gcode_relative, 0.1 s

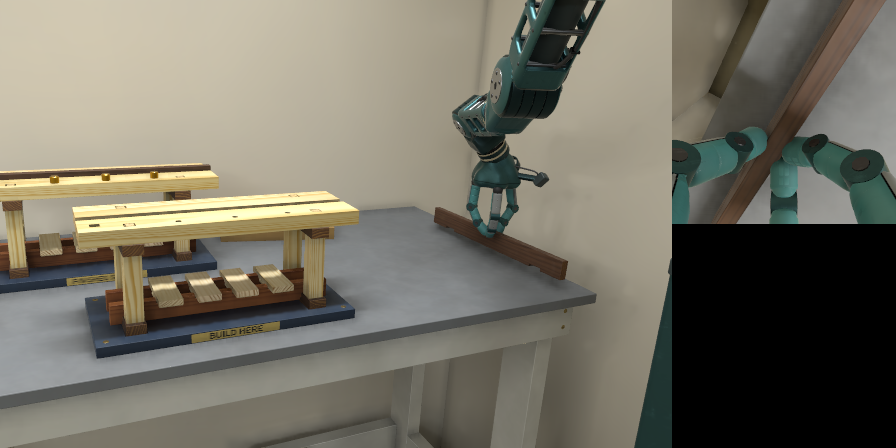R 395 -389 54, 0 0 -100, 38 93 0, 8, tips 0 -22 153, 6 4 152, -7 4 151. Base. Camera -217 760 425, 64 -71 -28, -73 -68 5

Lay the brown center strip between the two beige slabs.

G91 G1 X10.3 Y13.8 Z13.0 A0.0 B0.0 C2.5 S0.0
